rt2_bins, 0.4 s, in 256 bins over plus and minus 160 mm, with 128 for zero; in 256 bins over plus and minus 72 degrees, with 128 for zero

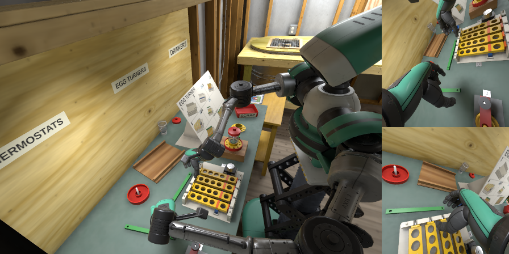R 519 103 105, 10 9 -99, 64 -77 -1, 53, tips 15 13 124, 21 81 126, 4 81 125, -12 82 122, -28 83 109. L 547 341 115, -1 1 -100, -35 94 1, 46, tips 15 -5 124, 15 -88 125, 6 -44 74, -10 -40 66, -22 -39 59. Base. Camera 397 648 754, 16 -79 -60, -99 -15 -7

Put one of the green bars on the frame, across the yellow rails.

0 173 149 108 125 129 163 113 128 128 128 128 128 128 128 128 128 128 128 128 128 128 128 128 128 128 128 128 128 134 128 128 128 128 128 128 128 128 128 128 128 128 128 128 128 128 128 128
